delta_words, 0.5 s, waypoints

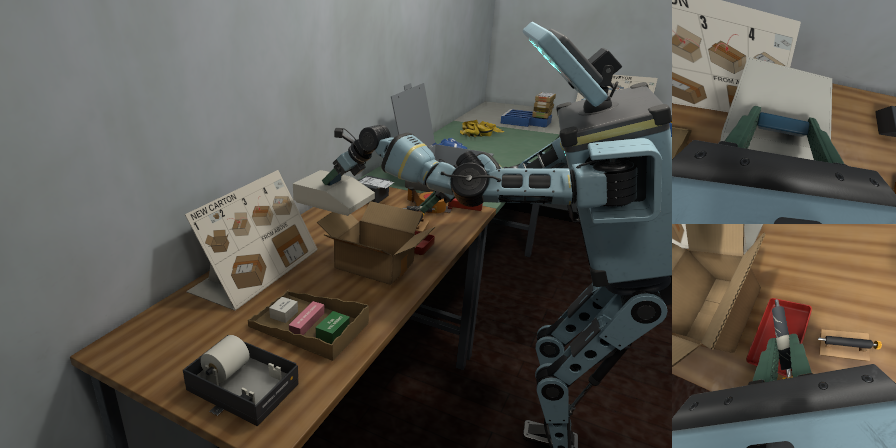R 293 727 1669, -67 74 5, 7 0 100, 16. L -15 574 1563, -58 71 39, 56 0 83, 64. Base. Camera 859, 0 43 90, 100 1 0

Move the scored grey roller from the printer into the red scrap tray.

R left 3 down 43 near 4 cw 6 close 16 L right 0 tipaway 0 close 10 B500500500
